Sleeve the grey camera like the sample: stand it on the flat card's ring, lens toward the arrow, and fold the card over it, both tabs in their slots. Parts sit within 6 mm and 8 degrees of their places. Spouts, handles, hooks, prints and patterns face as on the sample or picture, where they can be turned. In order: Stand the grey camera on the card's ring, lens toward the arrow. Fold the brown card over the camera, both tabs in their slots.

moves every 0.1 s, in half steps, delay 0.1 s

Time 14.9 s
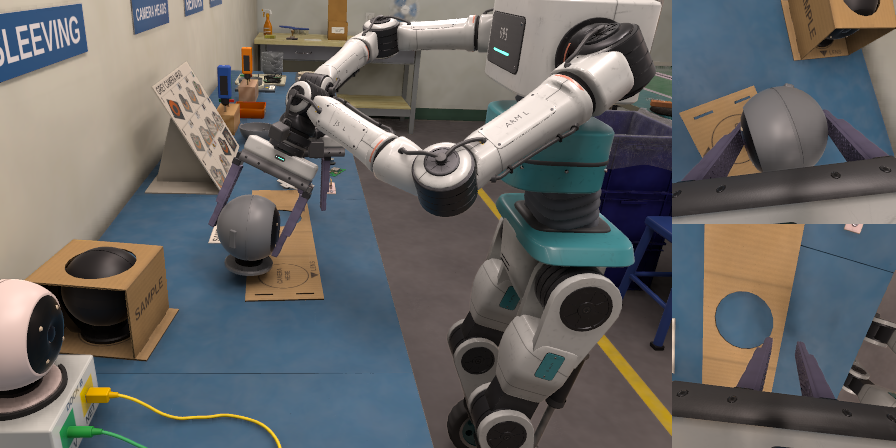C524 R492620545500600500599500515036e529532607 L466609478460589477408463513112e542565439

L550502503499488497500
L523500500
hold
hold
L500498500500500500500
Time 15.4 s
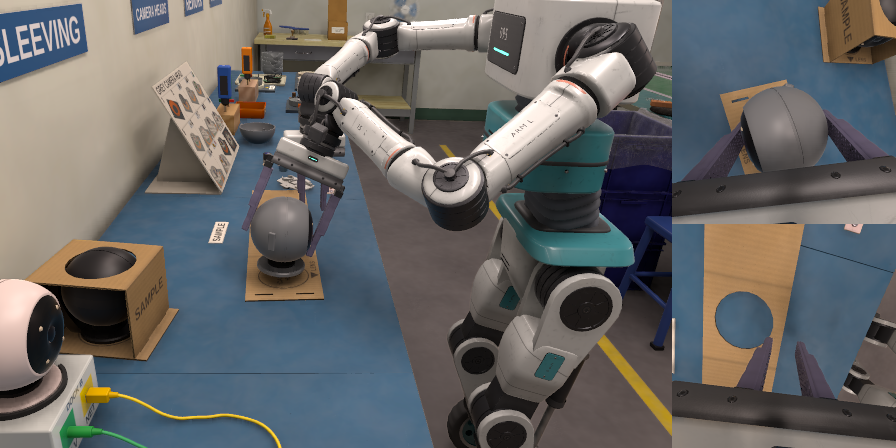C524 R492620545500600500599500515036e529532607 L478610478464589473407463504112e546568438

L500500500
L500504500
L500510500500498500500
L500516500
L501520503
L500518500
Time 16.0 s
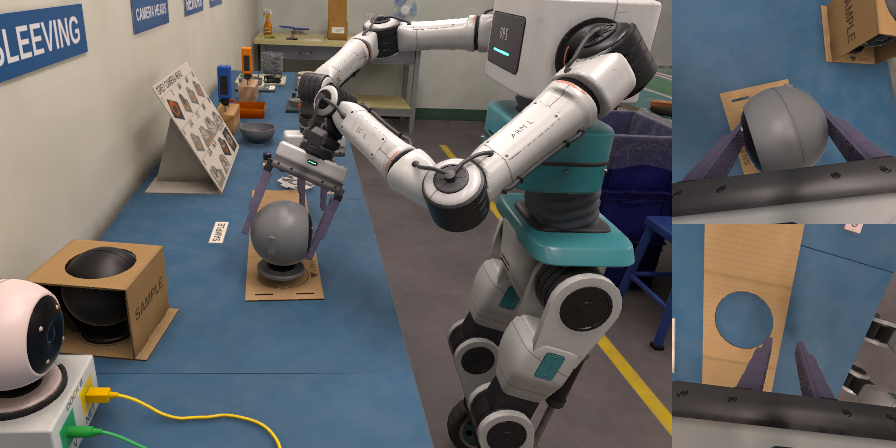C524 R492620545500600500599500515036e529532607 L478612478464589472407463503112e546569438

L500512500500500500516
L500508500
hold
hold
hold
